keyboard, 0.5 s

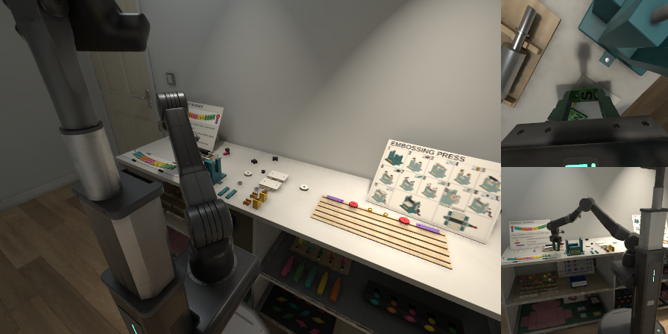R -365 604 1129, 0 100 0, 13 0 -99, 45. Base. Camera 654, 1 49 87, 100 -1 0

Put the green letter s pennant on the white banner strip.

> a15 r1 w1 e19 x10
